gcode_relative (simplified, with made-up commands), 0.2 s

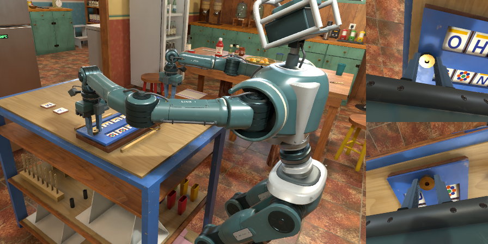R 601 -98 72, 1 -1 -100, -100 -5 -1, 29. L 575 381 73, 0 0 -100, 1 -100 0, 29. Base. Camera -190 925 557, 51 -74 -43, -81 -59 7

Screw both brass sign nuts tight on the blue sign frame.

T1 G91 G1 X0.0 Y0.0 Z0.0 A0.0 B0.0 C-1.9 S18.2
T2 G91 G1 X0.0 Y0.0 Z0.0 A0.0 B0.0 C0.0 S18.1
